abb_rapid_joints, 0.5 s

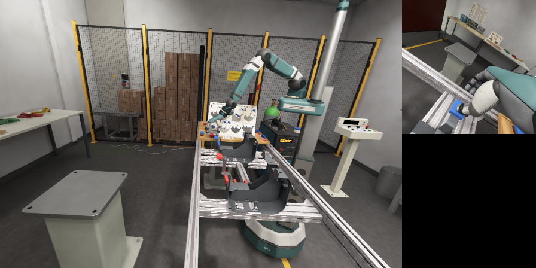R joints -41 58 97 -13 19, 505 425 138, -9 18 -98, 90 44 -1, 39, tips 16 20 125, 21 74 126, 4 74 125. Torso joints 936. Base. Camera 103 1436 517, 41 -85 -34, -89 -45 5
MoveAbsJ [-41.3,57.8,97.0,-13.0,18.9], vmax, fine, tool0;
g_MoveTo 39.1;
Set_thumb [16.1,19.9,125.0];
Set_index [21.1,73.9,125.7];
Set_middle [3.7,74.0,125.4];
Set_torso [936.5];
Set_base [0.0,0.0,0.0];

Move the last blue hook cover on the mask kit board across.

MoveAbsJ [-41.4,49.8,100.5,-8.6,19.0], vmax, fine, tool0;
g_MoveTo 38.9;
Set_thumb [15.5,20.0,124.9];
Set_index [21.1,73.8,125.7];
Set_middle [3.7,74.0,125.5];
